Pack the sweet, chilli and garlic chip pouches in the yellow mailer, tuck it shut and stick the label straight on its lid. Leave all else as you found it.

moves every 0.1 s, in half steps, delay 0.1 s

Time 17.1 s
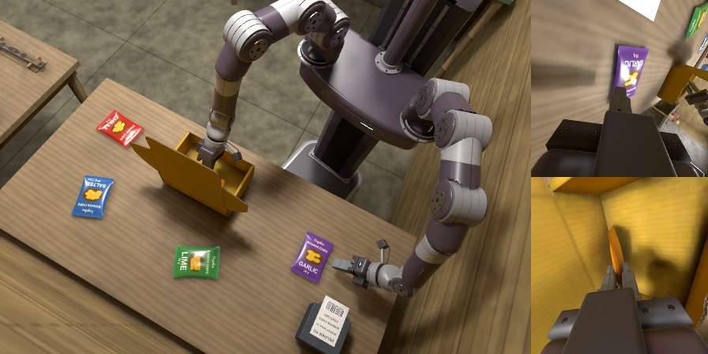C566 R472763359474583450538556574014e503649401 L578766292440574530434433533000e619665309

R505500507
R510506520505500497500
R516510532509500496500
R519500536511500496500
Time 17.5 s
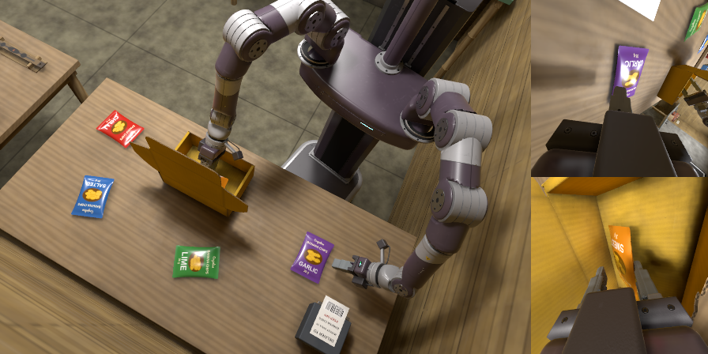C566 R473764361475584452539554575050e503649401 L578766292440574530434433533000e619665309

R518480534509500496500
R513446525
R509422516502500498500
R504420509
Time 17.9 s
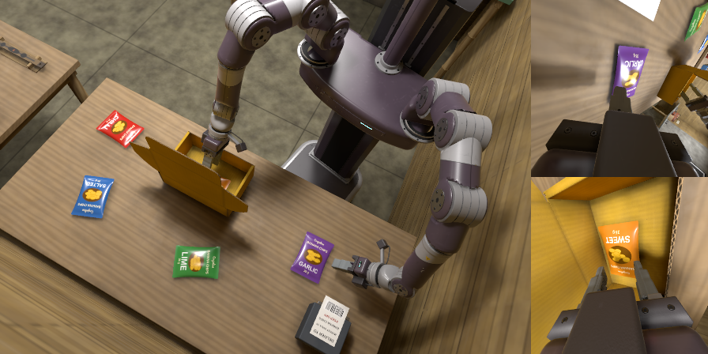C566 R476757367477587457540549577050e504642404 L578766292440574530434433533000e619665309

R503436507
R501464504
R500486502
hold
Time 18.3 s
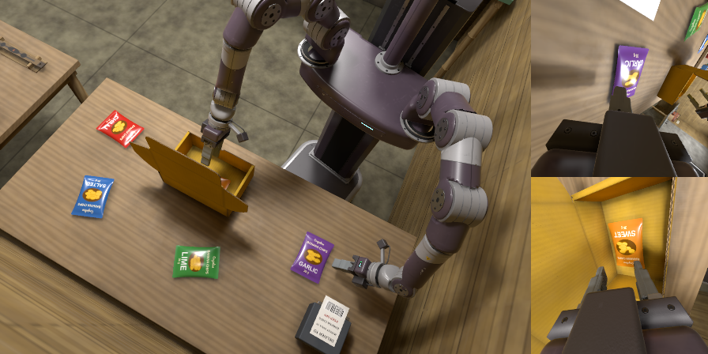C566 R477746368477587457540549578050e509631407 L578766292440574530434433533000e619665309

hold
R520496480498496502460 L502498502500498500540
R539494457493492503460
R557494440491490506467 L502498500500500500500
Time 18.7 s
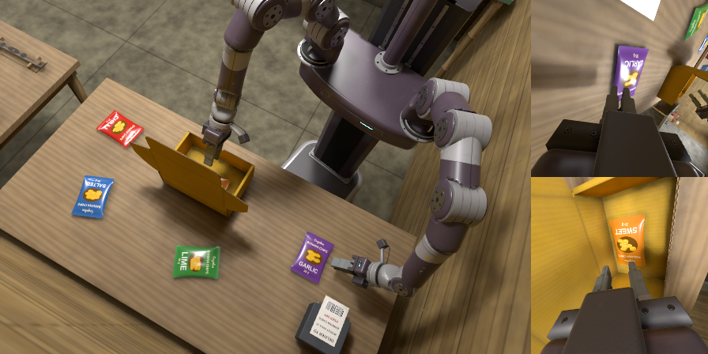C566 R479746365478587456539550578017e509631407 L578766292440574530433433533024e619665309

R569498432491490506500
R578502428491490504500 L500498500
R581506431489490504500 L500498500
R581510433489490504500
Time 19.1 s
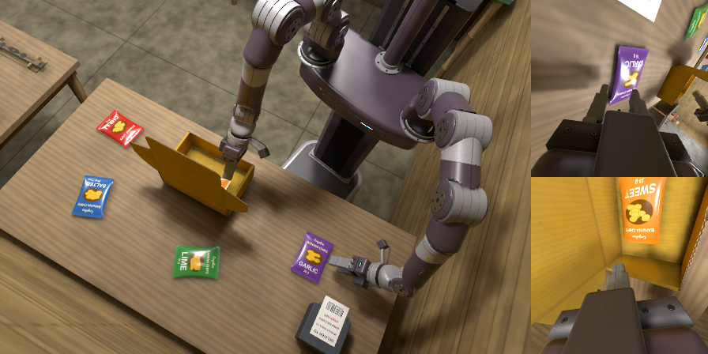C566 R493746351478583449531556577000e518632398 L578766291440574530433433533040e619665309

R583514433489490504500
R582516435489490502500
R582518435489490502500
R582520435489492502500 L500498500
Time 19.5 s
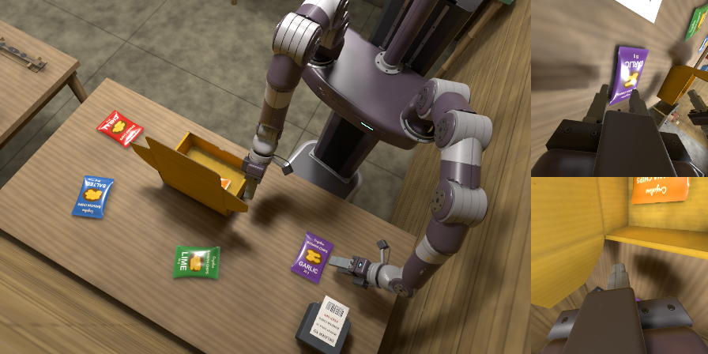C566 R510750337479579442524562575000e529637388 L578766291440574530433433533040e619665309

R582524435491492502500
R580526435489492502500
R578528436490492500500
R578528436490492500500
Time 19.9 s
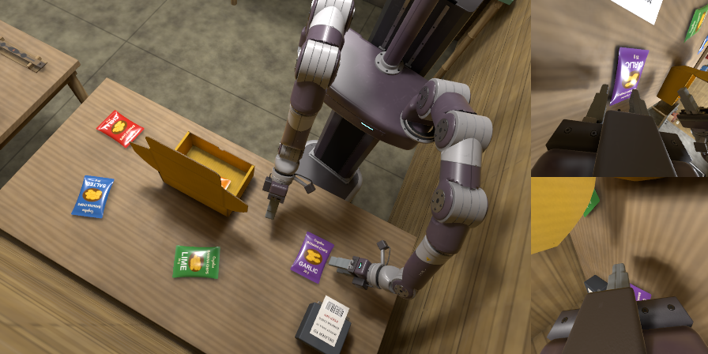C566 R525754324480575437520566572000e541644379 L578766291440574530433433533040e619665309

R578530436490492500500
R576534438489492502500
R571536439489492502500
R560532447492494500500 L500496502
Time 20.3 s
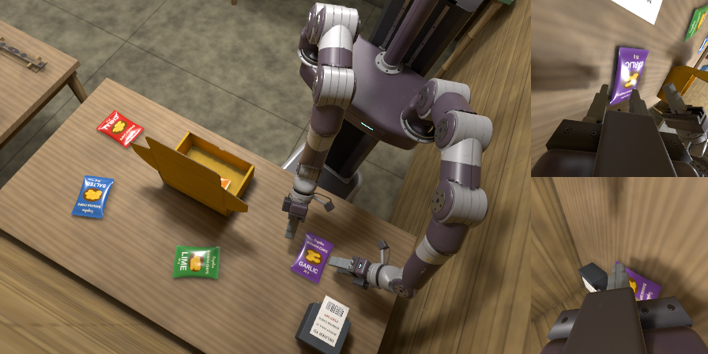C566 R543762309483570430515572568000e553655373 L578766291440574530433433533040e619665309

R547524458494496499500
R527512477496496499500
L500498502
R500498502498500500500
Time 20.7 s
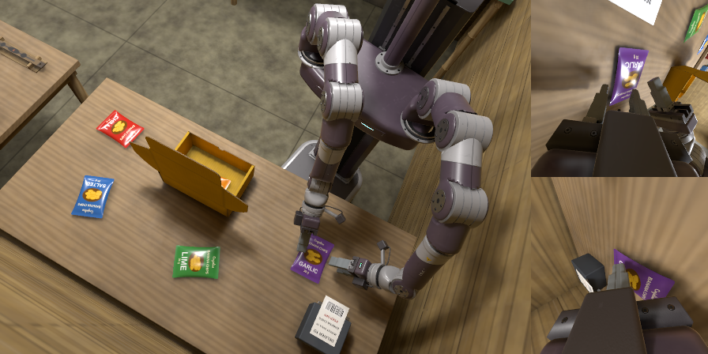C566 R552767302485567428512574566000e560663370 L578766291440574530433433533040e619665309

hold
hold
R497522504 L491508506
R493544505 L480518510
